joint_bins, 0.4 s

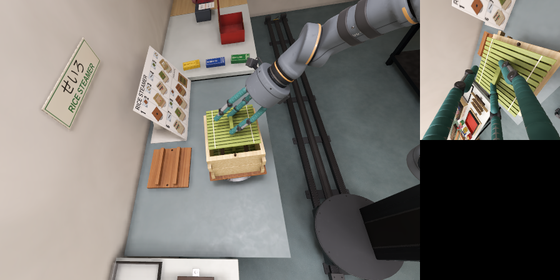R joints 16 23 21 114 59 35 100, 660 -234 313, 67 6 -74, -29 -90 -33, 58. Torso joints 788. Base. Camera 625 132 813, 15 -51 -85, -99 -3 -16

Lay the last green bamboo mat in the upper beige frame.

124 133 135 133 149 124 105 97 128 128 128 128
